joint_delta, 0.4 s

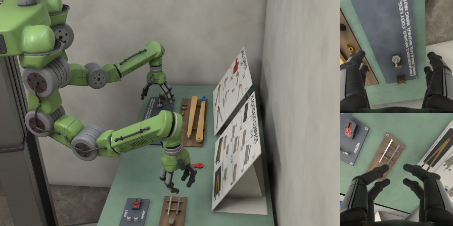R joints 28 -14 67 66 124 152 73, 466 -365 123, 12 7 -99, 94 31 14, 29, tips 18 -23 147, 18 22 147, -18 22 147, -18 -23 147. L joints 22 -10 69 46 48 -133 -4, 488 363 64, 0 1 -100, -86 51 1, 126, tips 18 74 147, 18 -74 146, -18 -74 146, -18 74 146. Torso joints 715. Base. Camera 292 -1435 1035, 12 85 -51, 99 -16 -4

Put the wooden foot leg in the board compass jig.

R500500506496496505496499t500500499i500501500m500501500r500500500 L484528519477530456558479t500486500i500515500m500515500r500485500 T497 B500500500
